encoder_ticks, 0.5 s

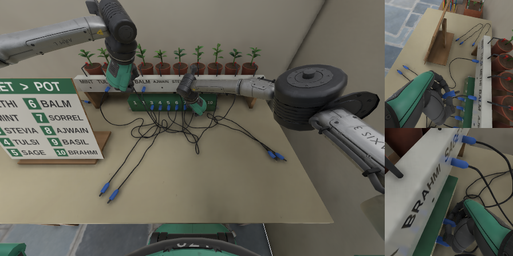R joints 94 3 -112 56 -106 71 -15, 648 0 32, 43 39 -81, 0 -90 -43, 3, tips 17 34 106, 18 60 109, 7 45 63, -10 43 56, -22 42 51. L joints 105 45 -89 100 -108 104 10, 567 218 229, 64 -11 -76, 45 -74 50, 2, tips 17 -34 106, 19 -57 108, 7 -45 63, -10 -43 56, -22 -42 51. Torso joints 244. Base. Head 0 43. Camera 136 0 491, 64 0 -77, 0 -100 0
3120,2079,779,2689,839,2852,1875,3,17,34,106,18,60,109,7,45,63,-10,43,56,-22,42,51,3239,2559,1032,3190,820,3226,2157,2,17,-34,106,19,-57,108,7,-45,63,-10,-43,56,-22,-42,51,244,0,0,2048,2049,2537

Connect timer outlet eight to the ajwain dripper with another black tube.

3120,2079,778,2690,839,2852,1876,15,17,26,106,17,69,108,6,43,71,-10,41,62,-21,40,56,3239,2559,1032,3190,820,3226,2157,0,18,-45,100,21,-45,101,7,-45,62,-10,-43,56,-22,-42,51,243,0,0,2048,2048,2536
